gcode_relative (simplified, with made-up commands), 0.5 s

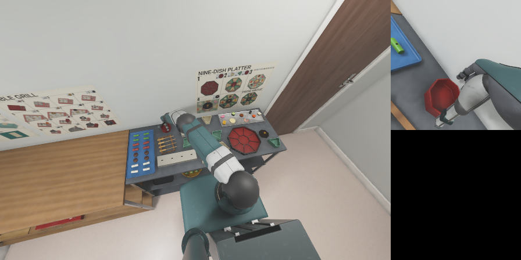R 730 280 62, -1 3 -100, 95 32 0, 67, tips 15 -10 124, 15 100 125, 6 43 74. Base. Camera 10 159 985, 55 -11 -83, -20 -98 0

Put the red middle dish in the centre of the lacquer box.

G91 G1 X0.3 Y0.4 Z-26.9 A0.0 B0.0 C0.0 S68.1
